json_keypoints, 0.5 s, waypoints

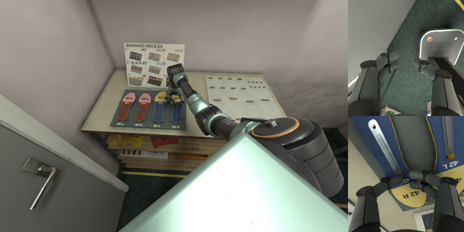R 589 -400 884, 0 0 -100, 86 51 0, 13, tips 0 -16 131, 12 14 131, -12 14 131. L 207 290 774, -3 13 -99, -11 -99 -12, 30, tips 0 24 145, 12 -23 147, -12 -23 147. Base. Head -36 52. Camera 113 -45 1512, 50 -36 -79, -59 -81 0
{"right": {"points": [588.8, -400.5, 1004.5, 574.7, -408.5, 884.4, 603.3, -391.7, 884.5], "thumb": [0.0, -16.1, 131.0], "index": [11.5, 13.9, 130.6], "middle": [-11.5, 14.3, 130.8]}, "left": {"points": [210.1, 275.1, 893.0, 204.2, 265.5, 771.0, 209.6, 314.7, 777.1], "thumb": [0.0, 24.2, 145.4], "index": [11.5, -22.9, 146.7], "middle": [-11.5, -22.9, 146.7]}, "base": [0.0, 0.0, 0.000], "head": [-0.630, 0.908]}

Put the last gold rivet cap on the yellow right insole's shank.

{"right": {"points": [589.7, -400.9, 1006.1, 575.8, -408.6, 886.1, 603.7, -392.2, 886.2], "thumb": [0.0, -15.5, 130.0], "index": [11.5, 13.5, 130.8], "middle": [-11.5, 15.0, 130.8]}, "left": {"points": [210.5, 275.1, 893.0, 204.5, 265.4, 770.9, 210.0, 314.7, 777.0], "thumb": [0.0, 23.7, 144.9], "index": [11.5, -23.3, 146.2], "middle": [-11.5, -23.3, 146.2]}, "base": [-1.0, 0.1, -0.010]}
